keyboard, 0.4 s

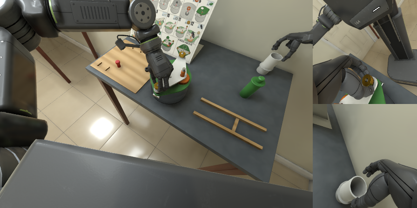R 553 376 478, 0 100 0, -3 0 100, 63, tips 13 2 104, 20 77 106, 5 77 105, -9 33 55, -18 33 50. L 4 347 276, 1 100 0, -56 0 83, 27, tips 13 -20 104, 21 -59 105, 6 -60 105, -8 -36 47, -18 -35 43. Base. Head 10 60. Camera 486, 0 87 50, 100 0 0

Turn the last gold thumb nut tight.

L> a1 f1 s1 q42 z5 thumb 0 1 0 index -1 -2 0 middle 0 -1 0 ring 0 0 3 little 0 1 4
